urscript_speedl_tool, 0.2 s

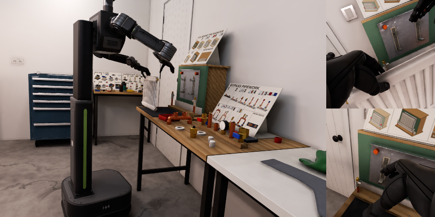R 24 -20 1750, -11 83 55, 92 -12 37, 81, tips 12 -11 103, 17 87 105, 3 90 105, -11 90 102, -24 87 86. L -139 37 1895, 35 89 -30, -91 24 -34, 18, tips 12 -24 105, 17 -55 105, 3 -54 105, -11 -52 103, -24 -53 92. Base. Camera 1078, 1 16 99, 100 -7 0

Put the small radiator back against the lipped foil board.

speedl(in_tool([0.000, 0.000, 0.000, 0.00, 0.00, 0.00]), a=5) # right
rq_move(0) # right
set_thumb([0.000, 0.000, 0.000]) # right
set_index([0.000, 0.000, 0.000]) # right
set_middle([0.000, 0.000, 0.000]) # right
set_ring([0.000, 0.000, 0.000]) # right
set_little([0.000, 0.000, 0.000]) # right
speedl(in_tool([0.000, 0.000, 0.000, 0.00, 0.00, 0.00]), a=5) # left
rq_move(247) # left
set_thumb([0.000, 0.000, 0.000]) # left
set_index([0.000, 0.000, 0.000]) # left
set_middle([0.000, 0.000, 0.000]) # left
set_ring([0.000, 0.000, 0.000]) # left
set_little([0.000, 0.000, 0.000]) # left
set_base([0.000, 0.000, 0.00])
